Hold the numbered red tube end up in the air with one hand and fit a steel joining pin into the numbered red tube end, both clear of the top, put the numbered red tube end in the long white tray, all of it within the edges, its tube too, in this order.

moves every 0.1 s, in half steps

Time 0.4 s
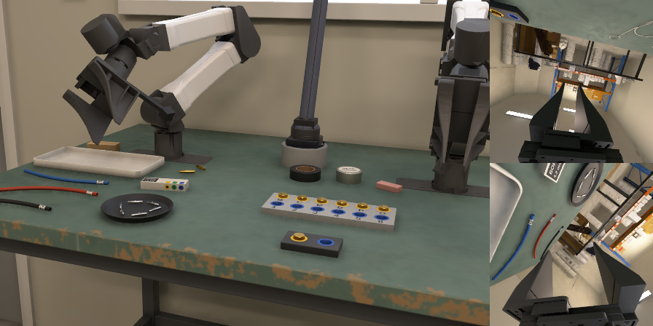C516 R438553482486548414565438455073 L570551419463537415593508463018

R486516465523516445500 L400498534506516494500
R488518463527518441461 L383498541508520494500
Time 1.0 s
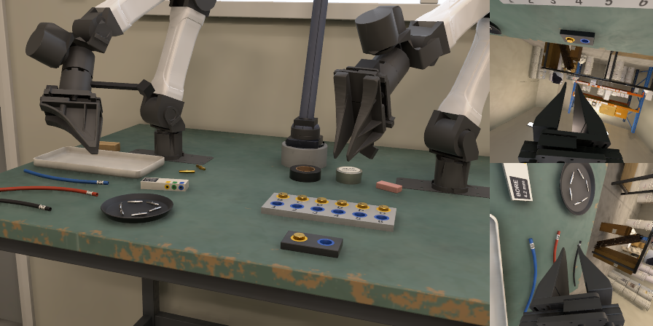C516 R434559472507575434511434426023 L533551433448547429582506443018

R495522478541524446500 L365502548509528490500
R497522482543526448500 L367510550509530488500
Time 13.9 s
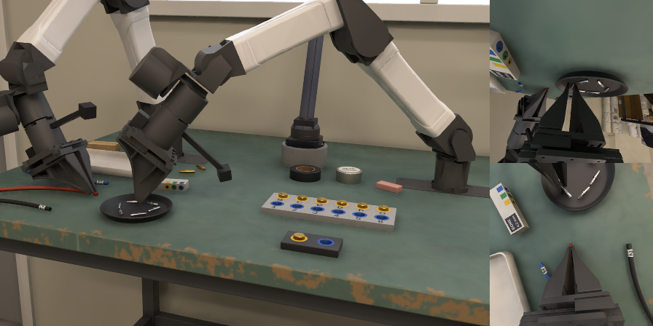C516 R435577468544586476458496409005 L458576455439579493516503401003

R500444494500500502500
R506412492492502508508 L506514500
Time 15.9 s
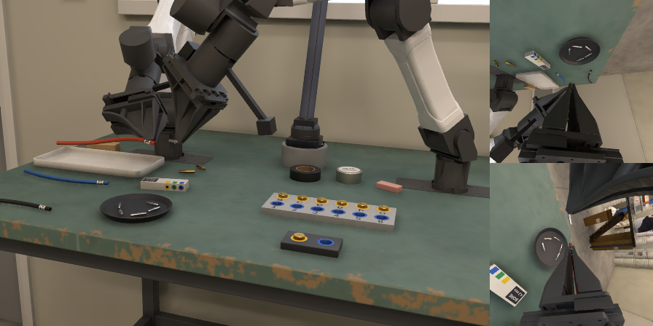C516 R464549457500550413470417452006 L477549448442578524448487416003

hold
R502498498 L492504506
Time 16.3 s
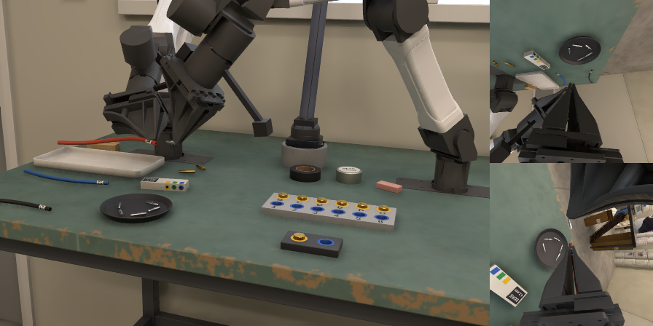C516 R465548457501550413470418452006 L476550449442578524447486416003

R508490492 L488508505
R508490492498498500500 L492506506502500498500
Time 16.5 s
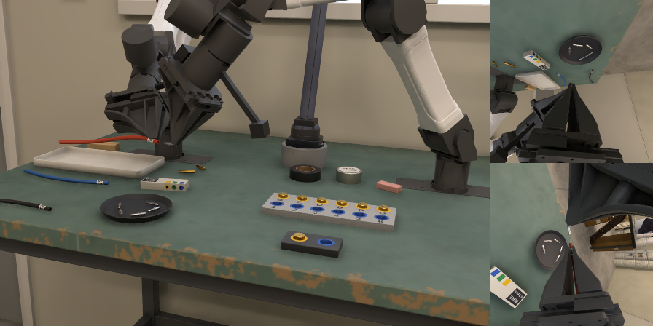C516 R466548457501550413470418452006 L475550449442578524446486417003

R506490492496500500500 L496504504502498498500
hold
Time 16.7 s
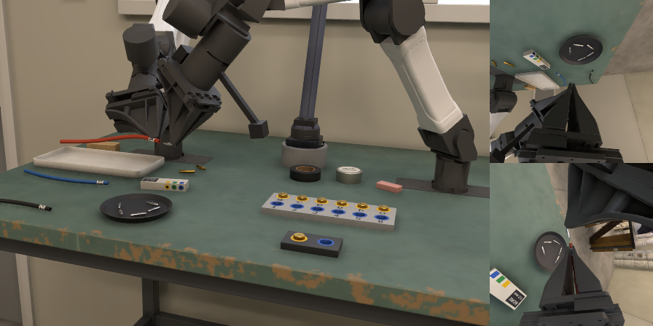C516 R466547456501549413470417453006 L475550450443578524447487416003

hold
R500496496
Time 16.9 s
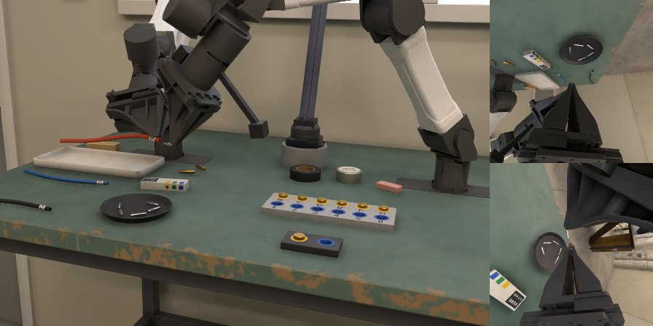C516 R466547456501549413470417453006 L475550450443578525447487416003

hold
hold
R500494498
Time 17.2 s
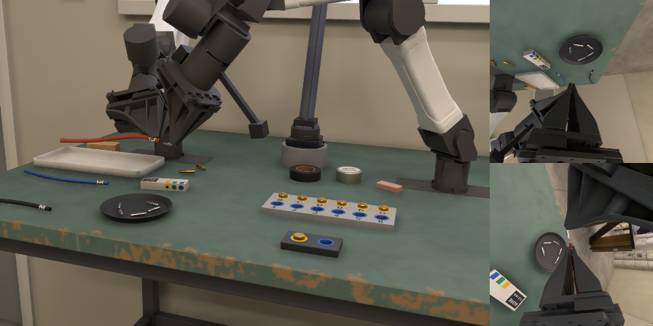C516 R466547456501549413470417453006 L475550450443578525447487416003

R500496498
R502502498500500500500
R506506498
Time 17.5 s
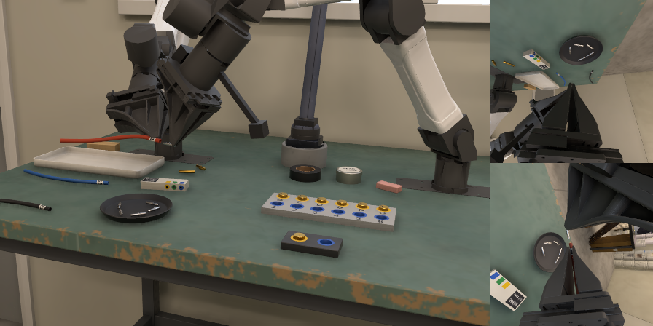C516 R467547456502549413470417453006 L475550450443578525447487416003

R506502494
R506496492
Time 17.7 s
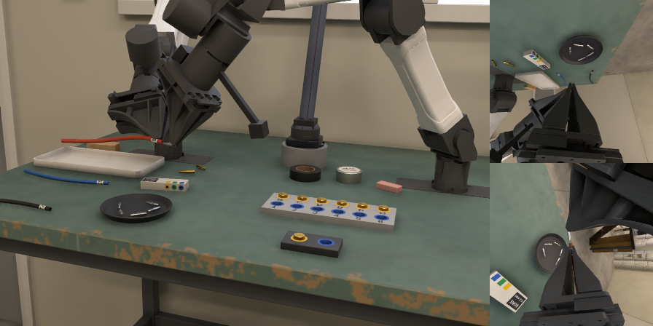C516 R467547456502549413470417453006 L475550450443578525447487416003

R506496492
R506494492
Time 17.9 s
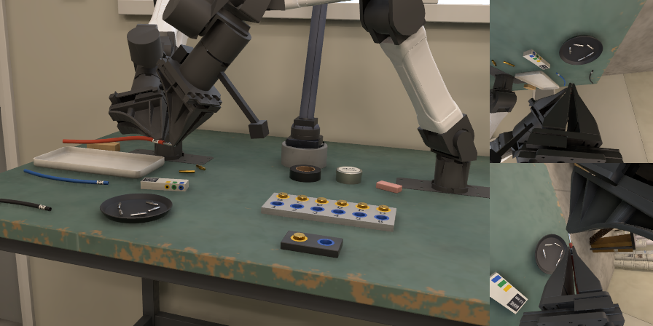C516 R468548455502550413470417452006 L475550450443578525447487416003

R504494494
L498504504
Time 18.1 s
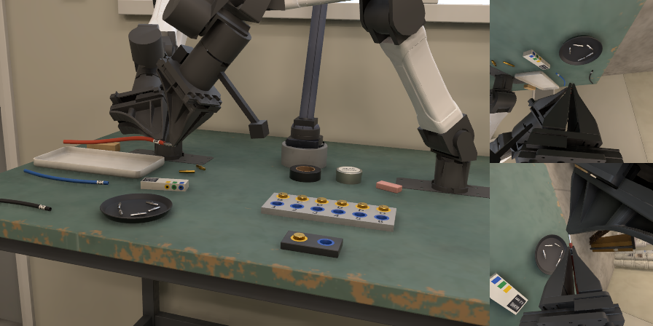C516 R468548455501550413470417452006 L475550450443578524447487416003

hold
hold
R504496498496496500500 L487500511502504504500
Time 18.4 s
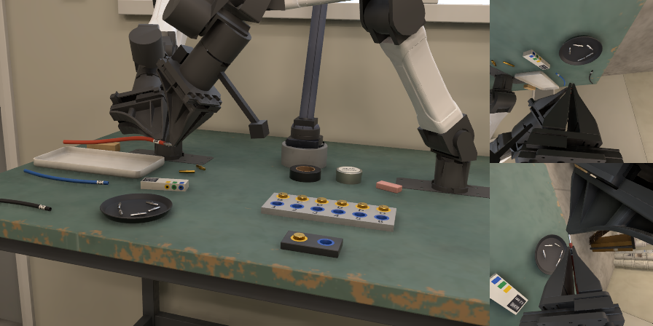C516 R468548455501550413470417452006 L475550450443578524447487416003

R508496498496494498500 L477494519504506508500
R522488499494488496500 L466488530505510512500
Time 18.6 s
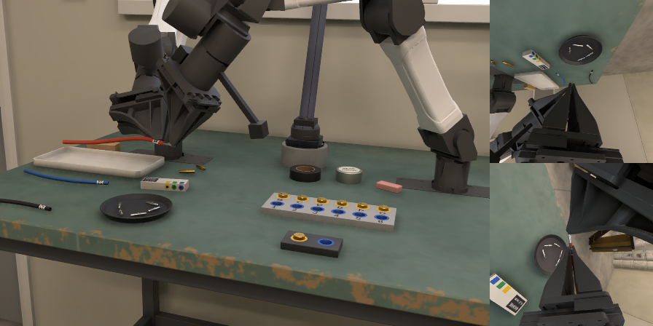C516 R468548455501549413471417453006 L474551450442578525447487416003

R532478498492484494500 L454480541507514516500
R536472496490482491500 L445474551509516523500
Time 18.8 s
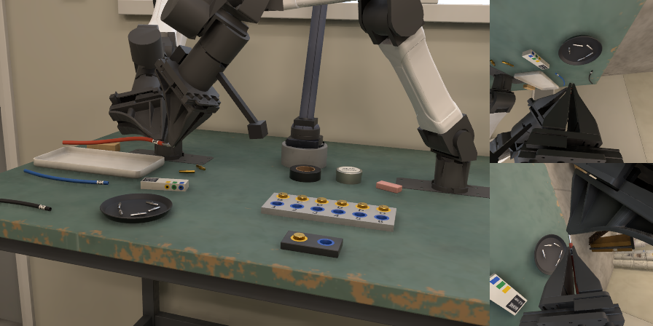C516 R468548455502549413470417453006 L474550450443578525447488416003

R542468496488478491500 L439472559508518527500
R544468497488478491508 L439472559508520527500
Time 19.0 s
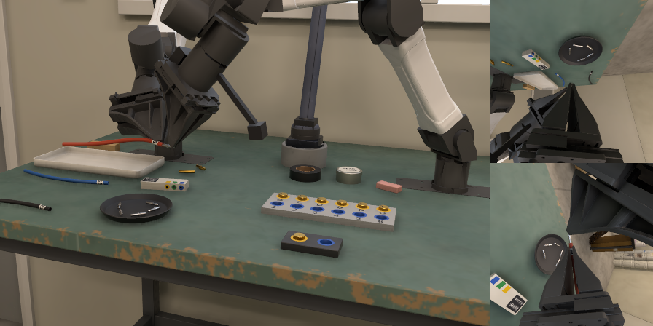C516 R468548455502550413471417452006 L474551450442578525448488416003

L439470559
R542464496
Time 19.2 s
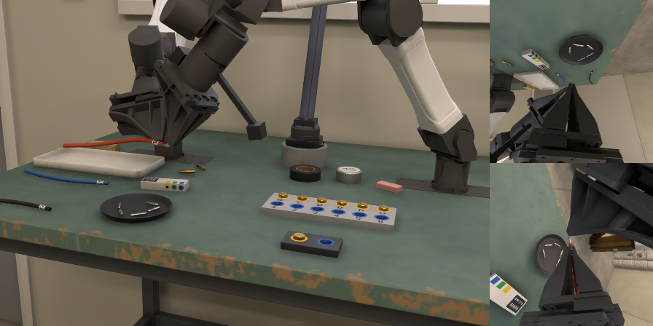C516 R469548455502550413471417452006 L473551451442578525447488416003

R542464496486478491508
hold
